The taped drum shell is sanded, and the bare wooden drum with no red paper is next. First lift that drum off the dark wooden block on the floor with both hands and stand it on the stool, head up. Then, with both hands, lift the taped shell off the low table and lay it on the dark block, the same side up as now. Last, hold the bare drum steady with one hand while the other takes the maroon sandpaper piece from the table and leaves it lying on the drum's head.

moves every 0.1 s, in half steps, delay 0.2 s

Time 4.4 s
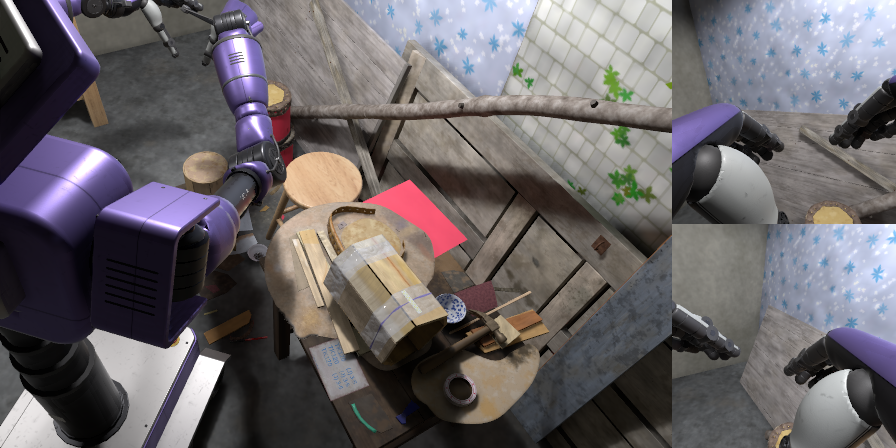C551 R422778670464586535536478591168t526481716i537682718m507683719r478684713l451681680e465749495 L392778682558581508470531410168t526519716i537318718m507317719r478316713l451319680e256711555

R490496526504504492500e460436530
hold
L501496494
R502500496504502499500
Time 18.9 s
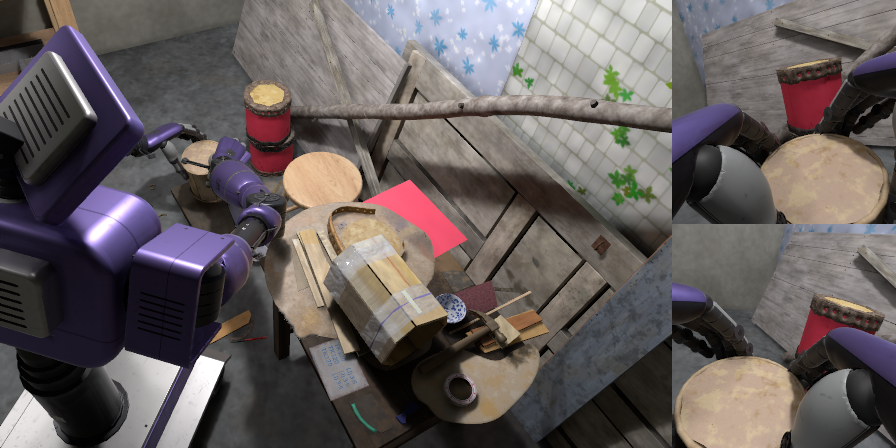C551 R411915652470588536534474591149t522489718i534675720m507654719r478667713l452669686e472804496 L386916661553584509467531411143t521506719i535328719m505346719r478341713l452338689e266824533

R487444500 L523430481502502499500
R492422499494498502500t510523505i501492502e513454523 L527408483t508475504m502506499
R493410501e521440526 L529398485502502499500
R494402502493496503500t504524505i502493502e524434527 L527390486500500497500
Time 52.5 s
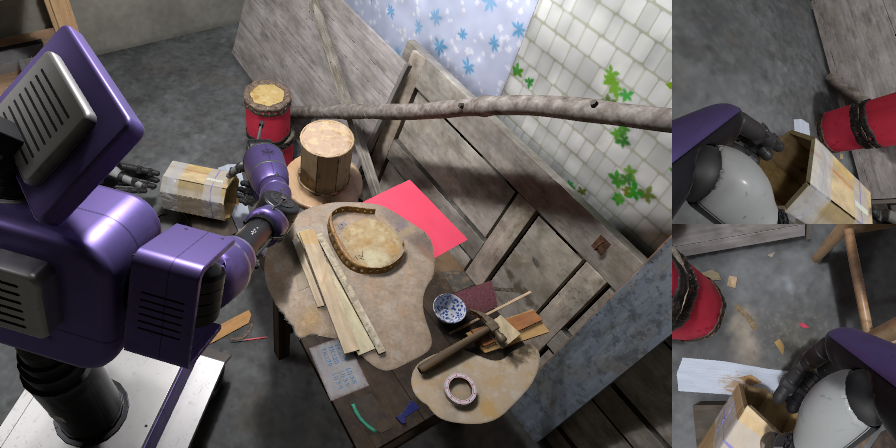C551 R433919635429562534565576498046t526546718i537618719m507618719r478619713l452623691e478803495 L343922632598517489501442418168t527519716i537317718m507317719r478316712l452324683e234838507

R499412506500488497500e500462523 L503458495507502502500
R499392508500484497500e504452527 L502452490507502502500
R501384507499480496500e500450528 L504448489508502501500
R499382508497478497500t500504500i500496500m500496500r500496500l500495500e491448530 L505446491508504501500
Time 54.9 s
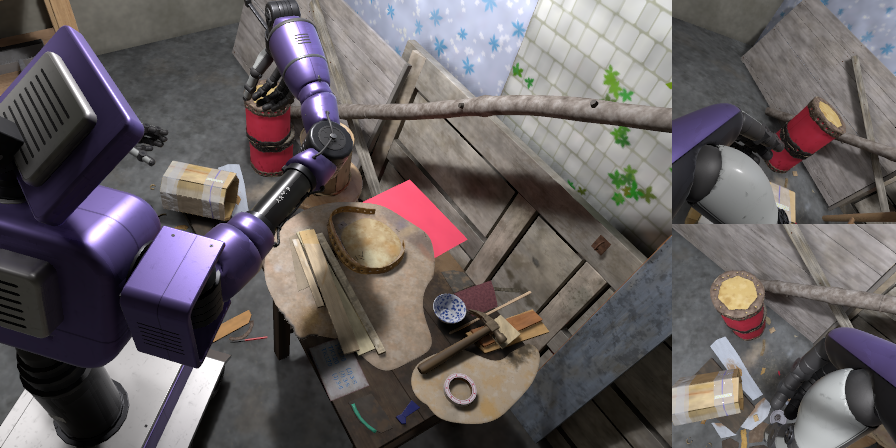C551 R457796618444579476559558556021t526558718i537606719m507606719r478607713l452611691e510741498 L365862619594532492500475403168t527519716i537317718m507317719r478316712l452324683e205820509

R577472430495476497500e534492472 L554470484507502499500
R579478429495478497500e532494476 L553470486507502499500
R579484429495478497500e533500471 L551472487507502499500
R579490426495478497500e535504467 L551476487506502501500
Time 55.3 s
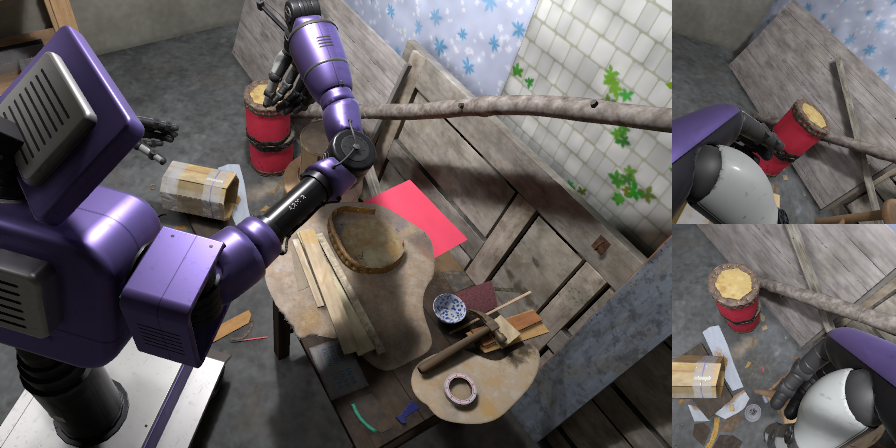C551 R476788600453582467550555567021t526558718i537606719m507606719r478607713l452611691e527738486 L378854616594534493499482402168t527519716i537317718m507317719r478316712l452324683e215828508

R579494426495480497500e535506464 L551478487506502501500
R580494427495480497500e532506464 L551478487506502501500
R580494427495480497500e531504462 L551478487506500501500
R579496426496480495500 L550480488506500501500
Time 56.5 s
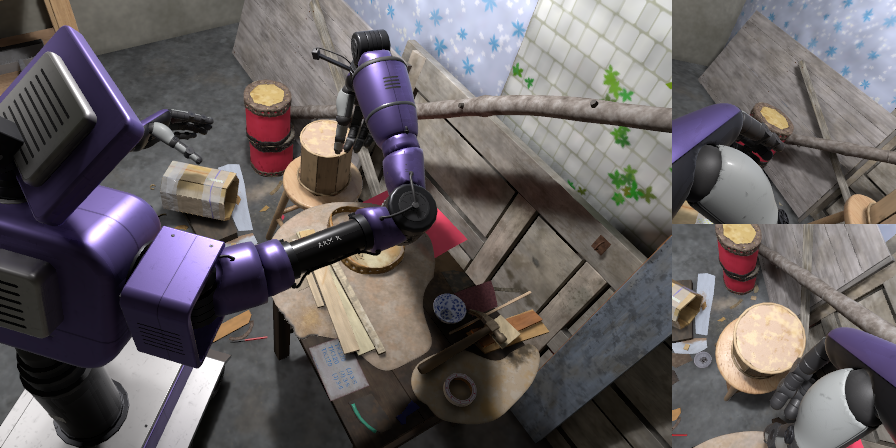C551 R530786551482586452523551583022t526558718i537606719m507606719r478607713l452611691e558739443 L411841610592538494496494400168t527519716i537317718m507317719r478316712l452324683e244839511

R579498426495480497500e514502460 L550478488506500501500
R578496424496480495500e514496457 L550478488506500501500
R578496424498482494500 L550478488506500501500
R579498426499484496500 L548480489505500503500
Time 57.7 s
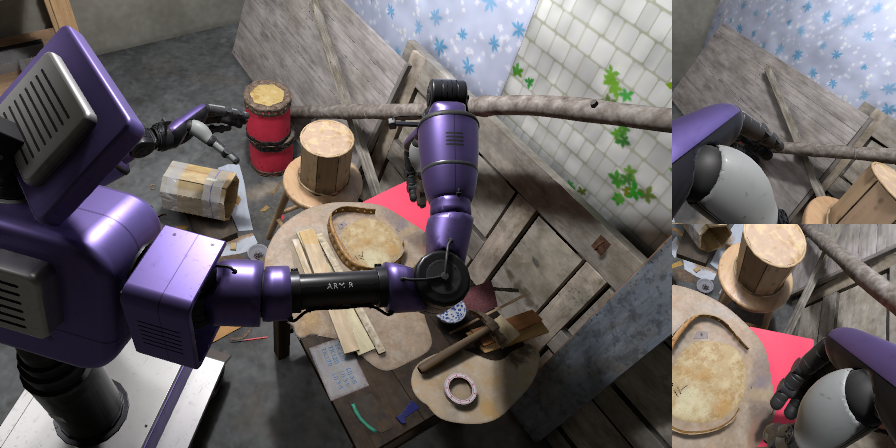C551 R583789506512586450494551586022t526558718i537606719m507606719r478607713l452611691e568740401 L443830604591542496493505400168t527519716i537317718m507317719r478316712l452324683e272841514

R589518441499484496500 L548484487507500502500
R588522444501484494500 L548486487
R588524444499484493500 L548486487504498502500
R588524447499486493500 L548486489506500501500e548492502
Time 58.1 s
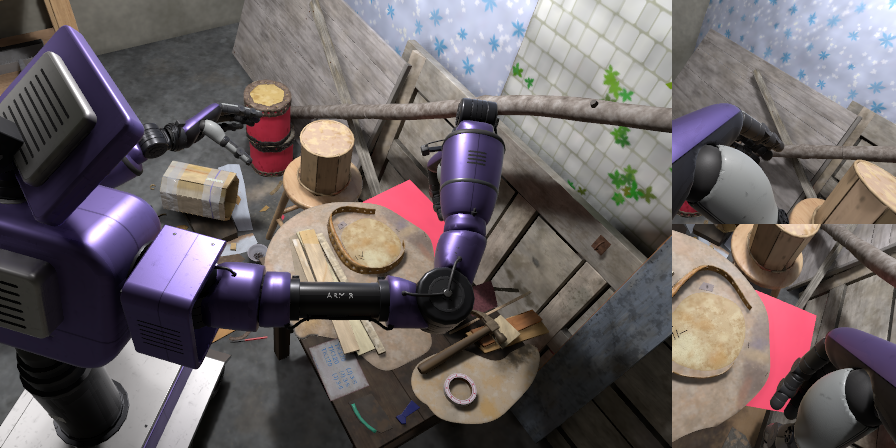C551 R606794492522585452483552584022t526558718i537606719m507606719r478607713l452611691e568739388 L455827601590543497492510401168t527519716i537317718m507317719r478316712l452324683e285840514

R589526451501486494500 L546486491506500501500e543490506
R592530454501486494500 L546488491506500501500e545490502
R592532454499486493500 L547490488506500501500e547490498
R591532457501486492500 L547488488506500501500e547490498
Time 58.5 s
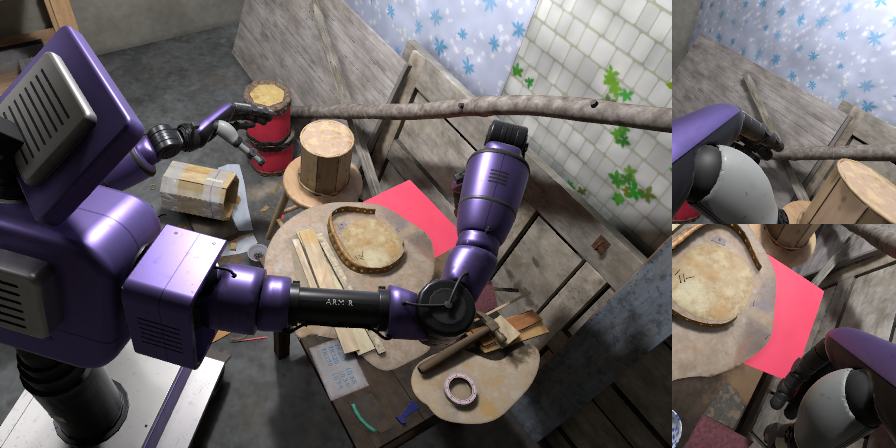C551 R624799482529584454475553581022t526558718i537606719m507606719r478607713l452611691e568740383 L465825600590544498491513401168t527519716i537317718m507317719r478316712l452324683e292839515

R591534457501484492500 L544488488506500501500e546488499
R591534457501484492500 L545488489506498501500e537480511
R590534458501486492500 L545488489506498501500e530472525
R585532462501486492500 L542490489504500502500e525468528
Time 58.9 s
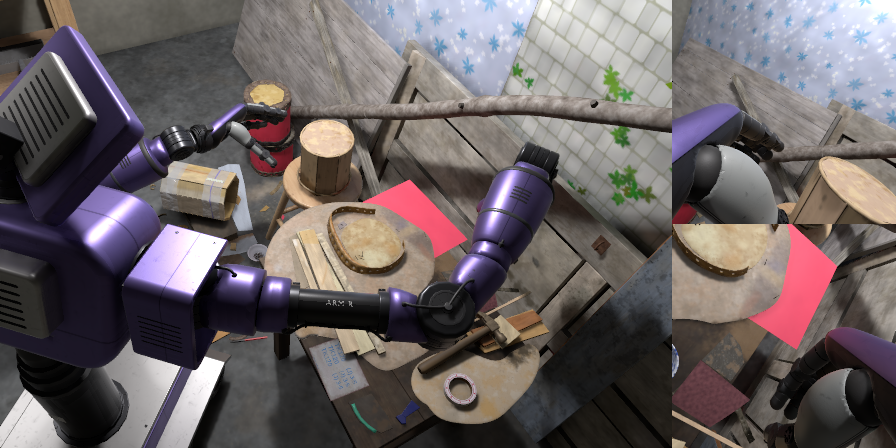C551 R646807473536583458468553578022t526558718i537606719m507606719r478607713l452611691e568740382 L475823598589545499490517402168t527519716i537317718m507317719r478316712l452324683e301837515

R572528468501488492500 L535492492504500502500e521472526
R554518474499492493500 L526492494e518476522
R528508487499496493500 L513494494
R506500501499498493500 L503496497502502499500
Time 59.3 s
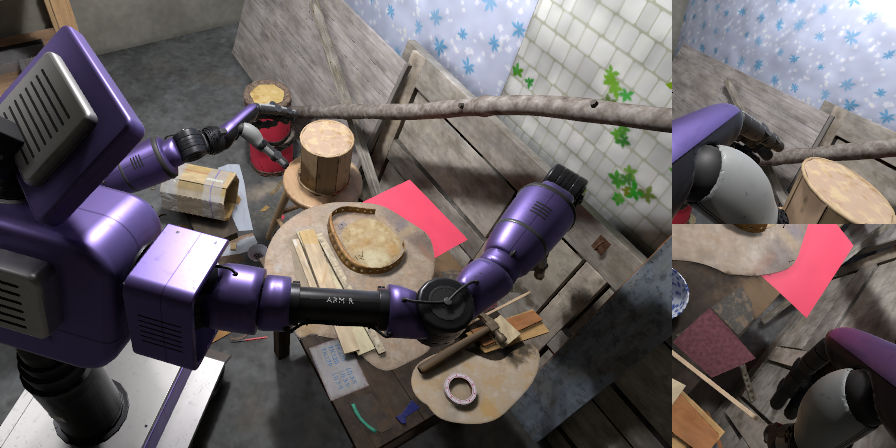C551 R665815464542583463461554575022t526558718i537606719m507606719r478607713l452611691e568742386 L485821596589546501491520403168t527519716i537317718m507317719r478316712l452324683e307830520

hold
R496496501
R499498498
hold
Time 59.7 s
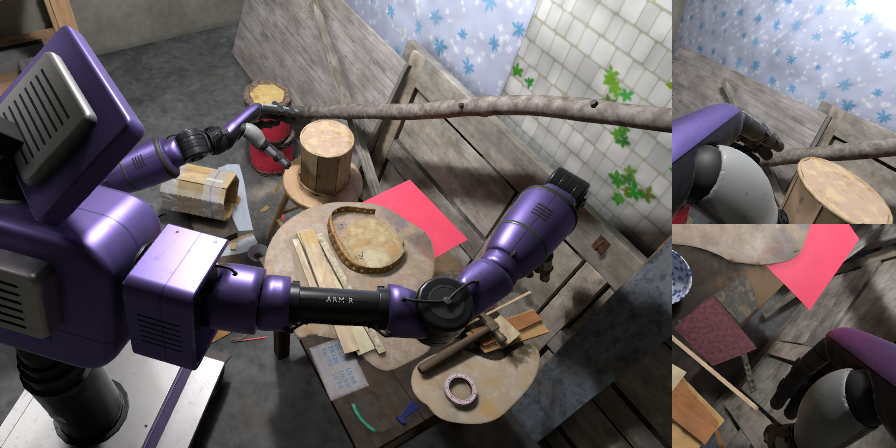C551 R666815465544581463462555574022t526558718i537606719m507606719r478607713l452611691e568742386 L485821596589546501490521403168t527519716i537317718m507317719r478316712l452324683e307830521

R497498500
hold
hold
hold
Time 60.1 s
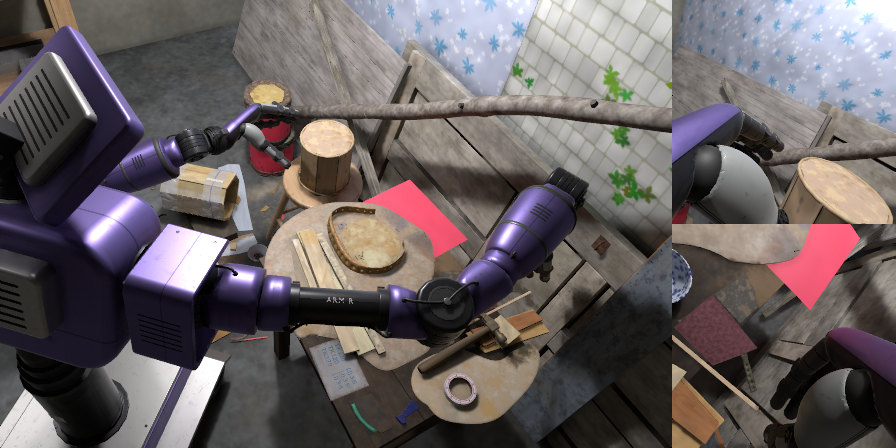C551 R666815464545581463462555574022t526558718i537606719m507606719r478607713l452611691e568742385 L485821596589546501490521403168t527519716i537317718m507317719r478316712l452324683e307830521

hold
R499510498 L516506497e513484513
R497520497 L532514498e520472522
R499528496 L540518499e528468521
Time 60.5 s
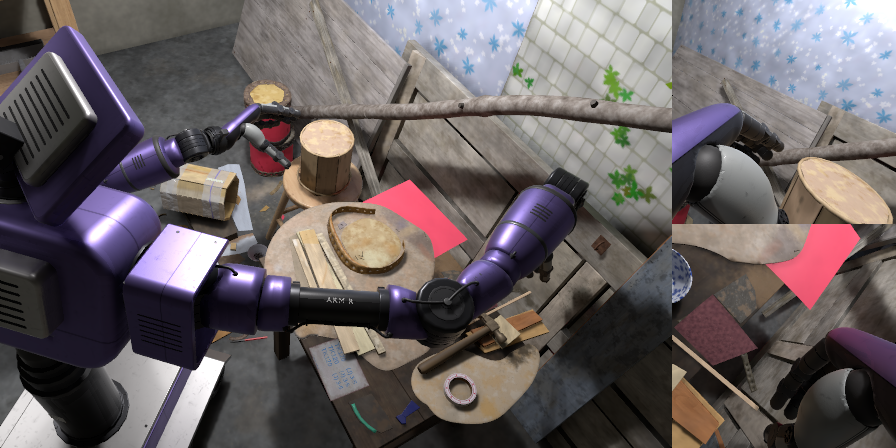C551 R666815464545581463462555575022t526558718i537606719m507606719r478607713l452611691e568742385 L487822596589546501490521403168t527519716i537317718m507317719r478316712l452324683e307829521

R501528494 L539518497e531468519
R501526494 L537518498e532466518
R501528494 L540520499e535466515
R499526496 L540520499e538466513
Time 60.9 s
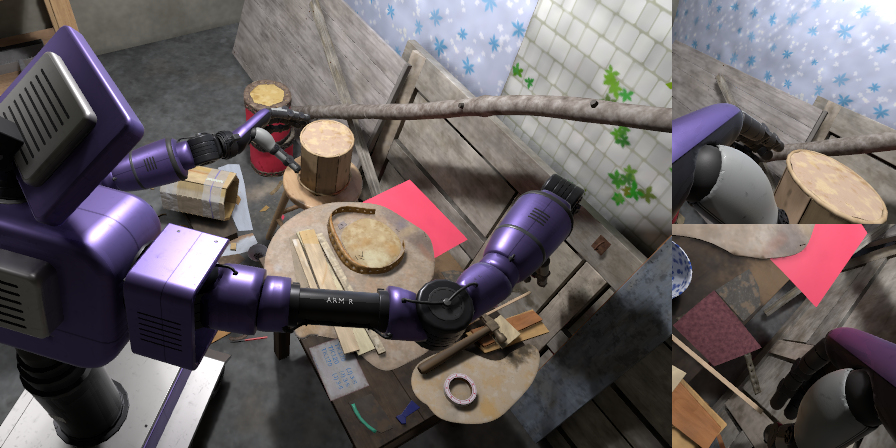C551 R666821464545581462463555574022t526558718i537606719m507606719r478607713l452611691e568743384 L495826596589545500490521403168t527519716i537317718m507317719r478316712l452324683e311824525

R499526496 L539516497e542466510
R499524496 L534516498e540466509
R499522496 L533514496e539468507
R499512496 L520508496e529478505
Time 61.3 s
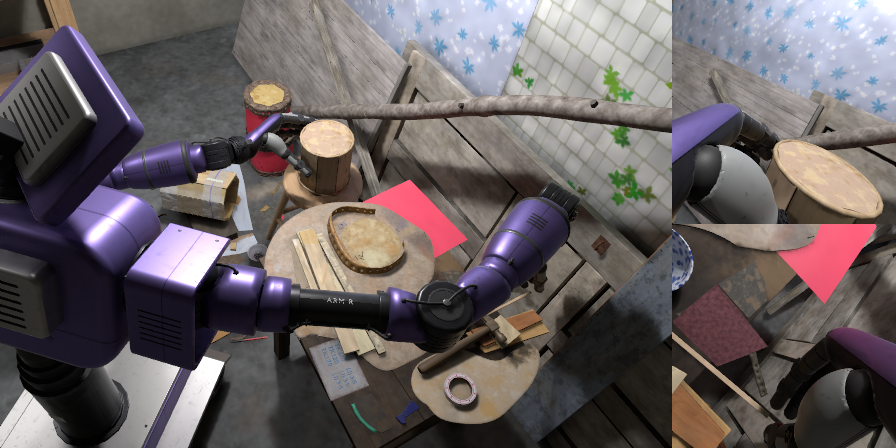C551 R666827463545581462463555574022t526558718i537606719m507606719r478607713l452611691e568744384 L504831596589545500490521403168t527519716i537316718m507317719r478316712l452324683e318818527

R499502498
Li500503501
L499498496t500492502i500507502m500505500r500505500l499505503
Lt500484502i500506502m500513500r500513500l499512506
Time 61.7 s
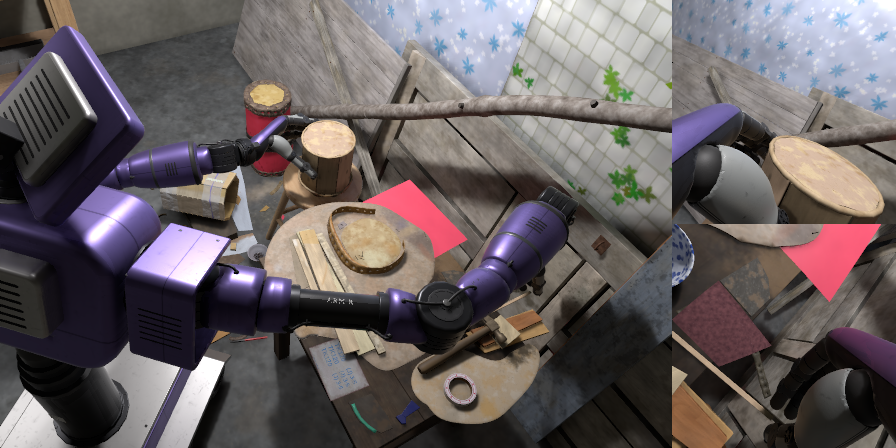C551 R666830463545581462462555574022t526558718i537606719m507606719r478607713l452611691e568745384 L507832596589545501490521403168t527519716i537316718m507317719r478316712l452324683e322814529

Lt500488502m500513501r500513500
Lt500499501m500513500r500513500l500505502
Lm501500500r500502500l500493497
Lt500496502i500506502m500499500
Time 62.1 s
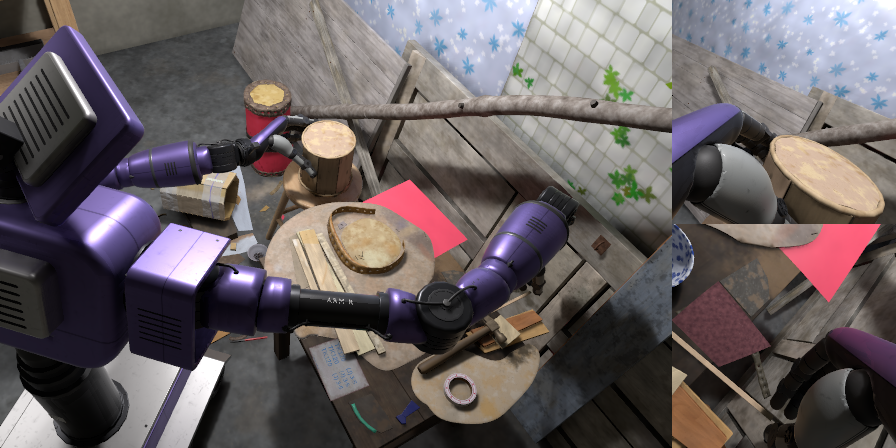C551 R666830463545581463462555574022t526558718i537606719m507606719r478607713l452611691e568745384 L507832595589546501490521403164t526514716i537318718m507329719r479331712l452337689e322814529

Lt500490502i500505501m500498500
Lt500493502i500503501
hold
Li500503501
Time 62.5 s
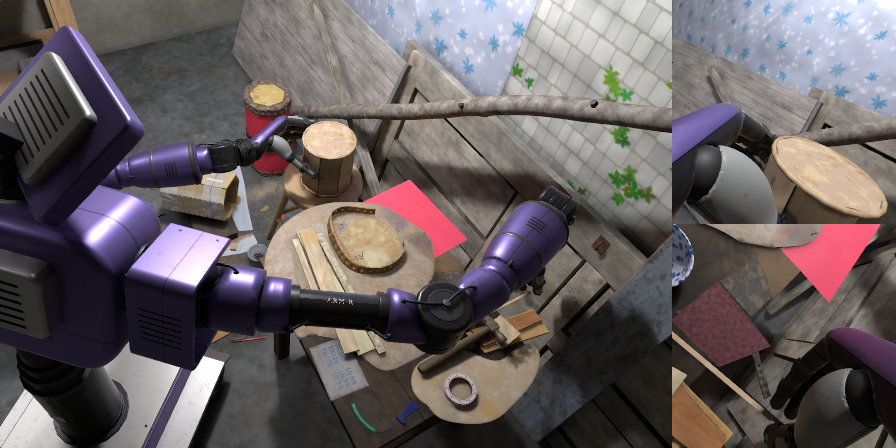C551 R666830463545581463462555574022t526558718i537606719m507606719r478607713l452611691e568745384 L507833595589546500490521403162t526514717i537321719m507329719r478330712l452329685e322814529

Lt500495501
hold
hold
R493498495
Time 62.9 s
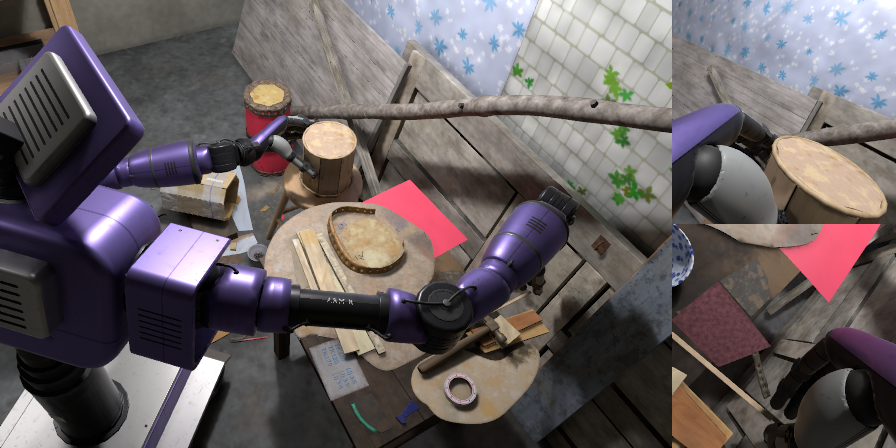C551 R666830463545581463462555574022t526558718i537606719m507606719r478607713l452611691e568745384 L507833595589546500490521403162t526513718i537321719m507329719r478330712l452329685e322814529

R489498493
R485498491
R485498491 Lt500493502i500505501m500502500r500501500l500501501
R487498490
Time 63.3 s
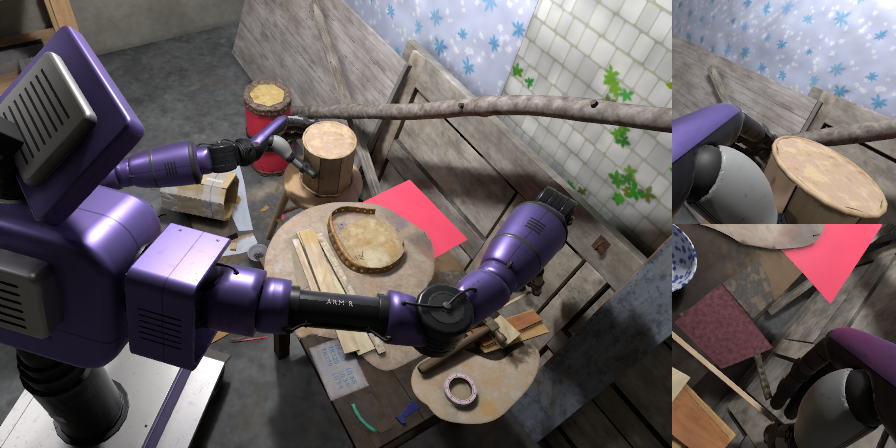C551 R665830462545581462463555574022t526558718i537606719m507606719r478607713l452611691e568744382 L507832595589546500490521403162t526514717i537321719m507329719r478330712l452329685e322814529

R487500490
R487500493
R487498493
R485496491
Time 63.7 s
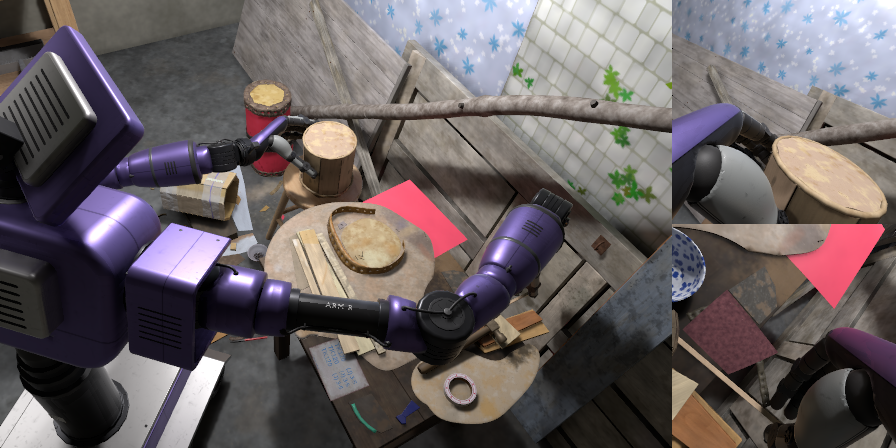C551 R662830461545581463463555574022t526558718i537606719m507606719r478607713l452611691e567743377 L507833595589546500489520403160t526513718i536323719m507331719r478331712l452330686e322813529

R487498493
R493500495
hold
hold
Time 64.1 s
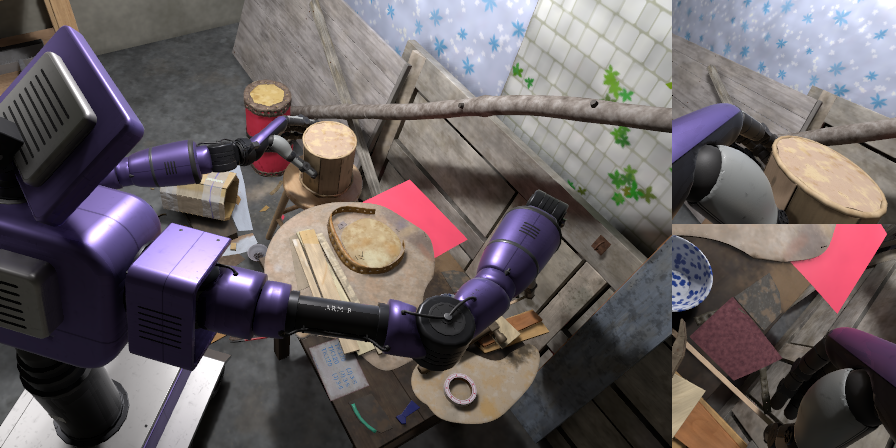C551 R659830460545581463462555574022t526558718i537606719m507606719r478607713l452611691e567742374 L507833595589546500489520403160t526513718i536323719m507331719r478331712l452330686e322813529

hold
R503492510502512496500
R509488518502522490500
R508488517504528486500
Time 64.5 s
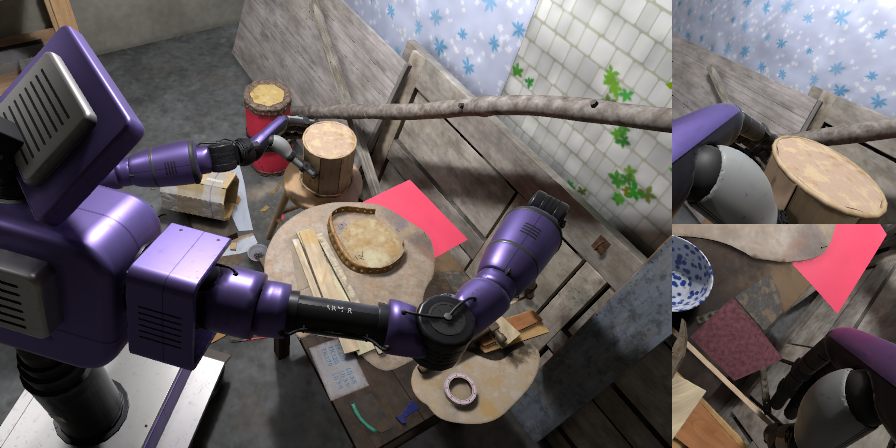C551 R659830460545581462463555575022t526558718i537606719m507606719r478607713l452611691e567742374 L507833595589546500489520403160t526513718i536323719m507331719r478331712l452330686e322813529

R503492507505530483500
R500494500505532483500
R498496501505530483500
R499496498505530483500
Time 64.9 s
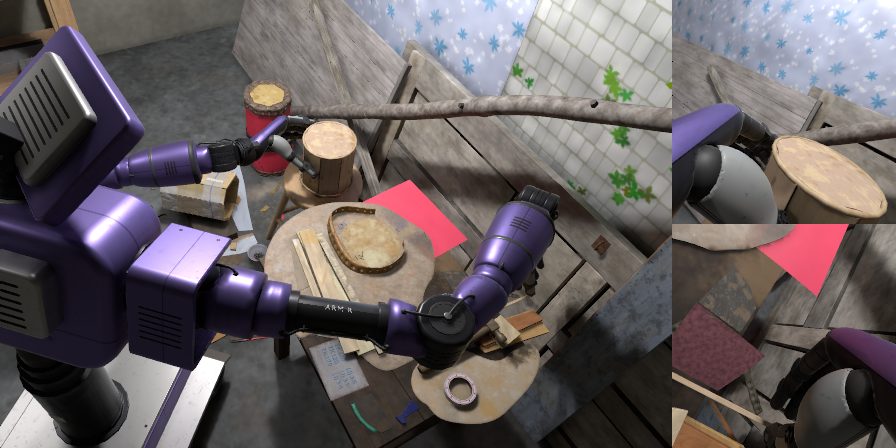C551 R661828462543578454487556582022t526558718i537606719m507606719r478607713l452611691e567742375 L507833595589546500489520403160t526513718i536323719m507331719r478331712l452330686e322813529

R499496496505530483500
R500496497505530483500
R500496497504528486500
R500496497504528486500
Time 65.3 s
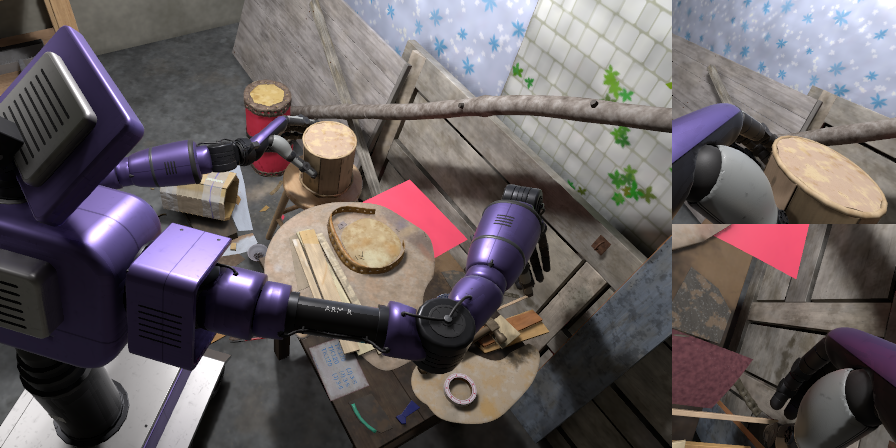C551 R661827461538574444519553583022t526558718i537606719m507606719r478607713l452611691e567742372 L507833595589546500489520403160t526513718i536323719m507331719r478331712l452330686e322813529

R500496497503530485500
R500498497503530485500
R502498499503528485500
R502502496501522489500
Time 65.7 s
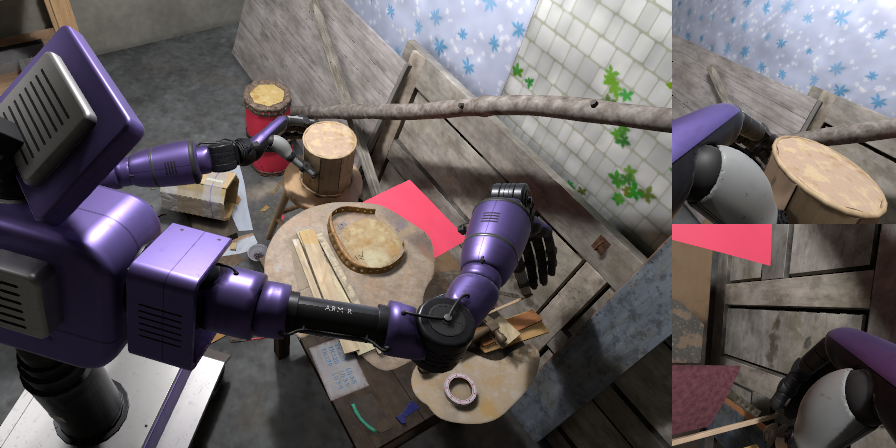C551 R661827461533572439541547578022t526558718i537606719m507606719r478607713l452611691e567743373 L507833595589546500489520403160t526513718i536323719m507331719r478331712l452330686e322813529

R499508496501516492500
R501512494499512493500
R501512492499510493500
R500510487
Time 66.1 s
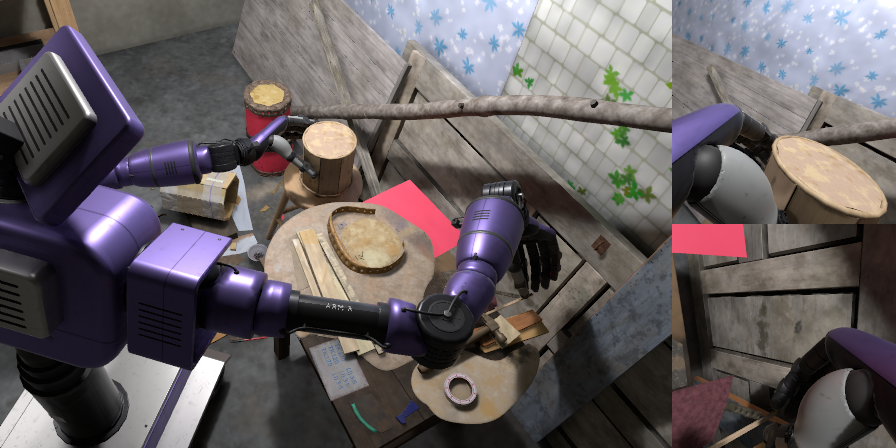C551 R661828460527571435558542570022t526558718i537606719m507606719r478607713l452611691e567744376 L507833595589546500489520403160t526513718i536323719m507331719r478331712l452330686e322813529

R501504482499502498500
R502500477
R504498479
R501498486
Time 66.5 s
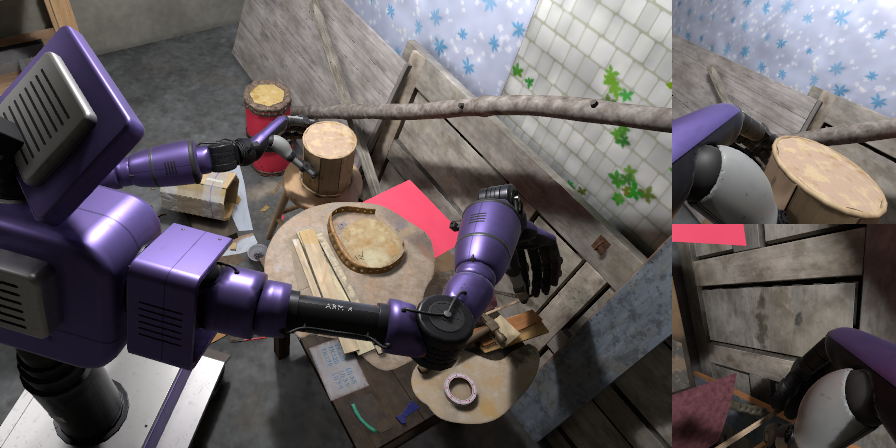C551 R661830457526570433562540567022t526558718i537606719m507606719r478607713l452611691e567744375 L507833595589546500489520403160t526513718i536323719m507331719r478331712l452330686e322813529

hold
hold
hold
hold
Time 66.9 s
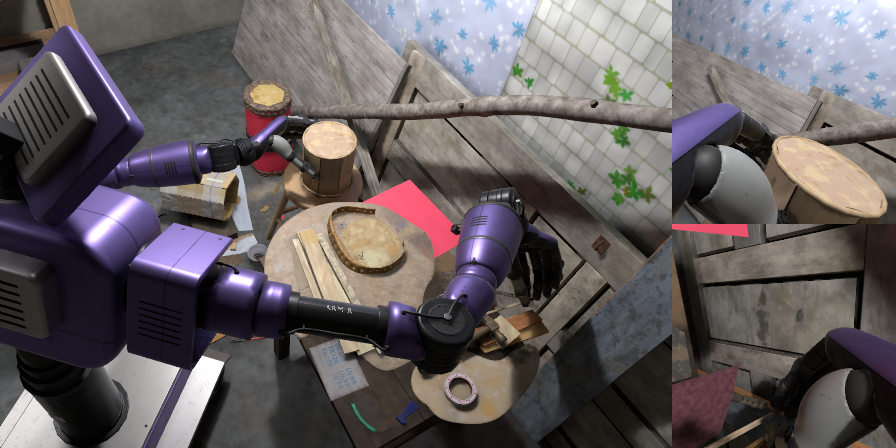C551 R662830455527570433562541567022t526558718i537606719m507606719r478607713l452611691e567743373 L507833595589546500489520403160t526513718i536323719m507331719r478331712l452330686e322813529

hold
R493500498
R486502499
R482500497
R483498495 Lt499495501i501504501
R485498497
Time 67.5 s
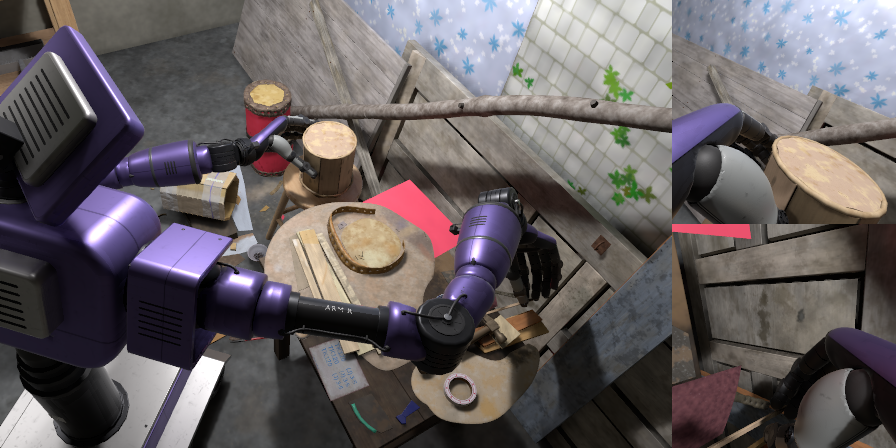C551 R660830455526570433562541567022t526558718i537606719m507606719r478607713l452611691e567743373 L507833595589546500489520403160t526513718i536323719m507331719r478331712l452330686e322813529

R484500500501500502500
R484498500
R485498497
R490498498
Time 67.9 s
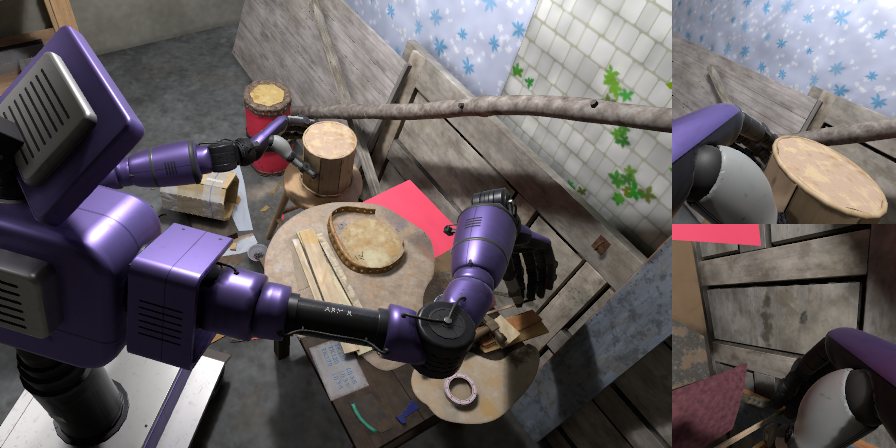C551 R656830454527570434562540568022t526558718i537606719m507606719r478607713l452611691e566742370 L507833595589546500490520403160t526513718i537323719m507331719r478331712l452330686e322813529

hold
R500498497
hold
R500498503498500501500
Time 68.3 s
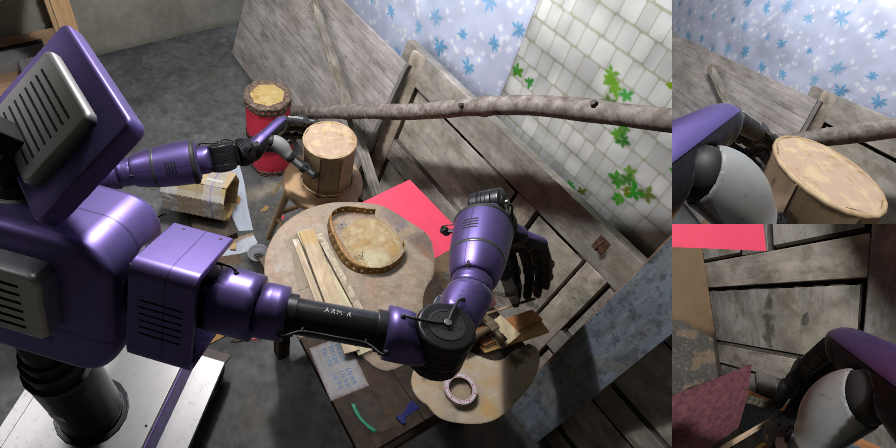C551 R655830454527570434562540568022t526558718i537606719m507606719r478607713l452611691e566742369 L507833595589546500490520403160t526513718i537323719m507331719r478331712l452330686e322813529

R504494517492494509500
R504492533485490517500e513526595
R497496538481486521500e511524609 Lt501494502i499503501
R490498536478484520500
